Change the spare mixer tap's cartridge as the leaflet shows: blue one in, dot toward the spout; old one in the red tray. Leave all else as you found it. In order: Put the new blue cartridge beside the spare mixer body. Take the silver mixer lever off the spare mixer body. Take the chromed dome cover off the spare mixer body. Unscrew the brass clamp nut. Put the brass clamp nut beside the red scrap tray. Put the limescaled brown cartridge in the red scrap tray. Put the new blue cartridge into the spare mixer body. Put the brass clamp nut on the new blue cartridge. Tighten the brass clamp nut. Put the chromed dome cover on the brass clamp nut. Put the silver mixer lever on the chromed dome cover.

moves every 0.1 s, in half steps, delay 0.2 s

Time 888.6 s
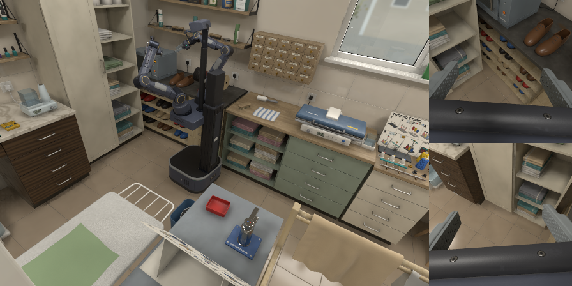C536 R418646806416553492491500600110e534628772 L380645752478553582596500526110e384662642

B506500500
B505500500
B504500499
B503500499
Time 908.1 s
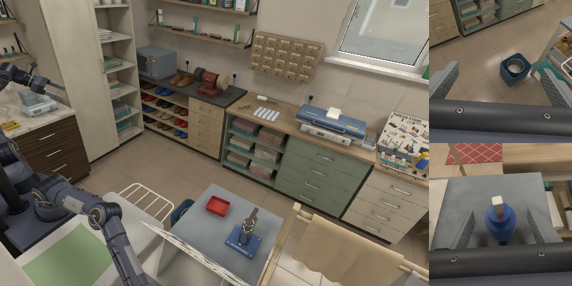C536 R506747304573556461453500412070e415691384 L309645537579553531536500407110e201662522

R496496501
R496494501
hold
R498498501502500501500
hold
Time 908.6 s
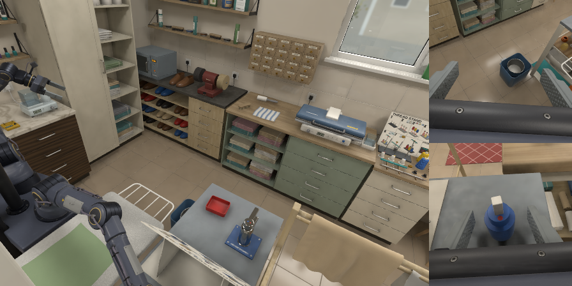C536 R505747304573556461453500412070e415690384 L309645537579553531536500407110e201662522

hold
R498498499500500500460
R498498499500500500460
R498498499500500500460
hold
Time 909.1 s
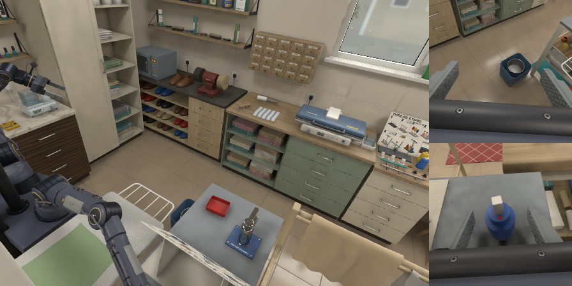C536 R505747304573556461453500412070e415690384 L309645537579553531536500407110e201662522

R498496501500500500460
R498496501500500500460
R498496499501500498466
R498498499
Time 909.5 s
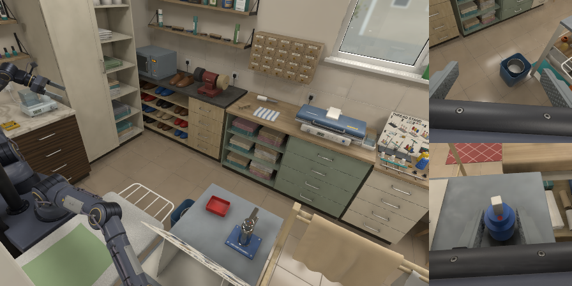C536 R505747304573556461453500412034e415690384 L309645537579553531536500407110e201662522

hold
hold
R498486501
R498468501
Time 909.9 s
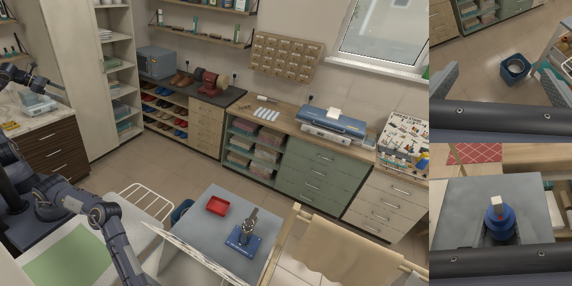C536 R505747304573556461453501412034e415690384 L309645537579553531536500407110e201662522

R483448507
R460436521498498499500
R437434537500496500500
R420442551499494502500e468382545
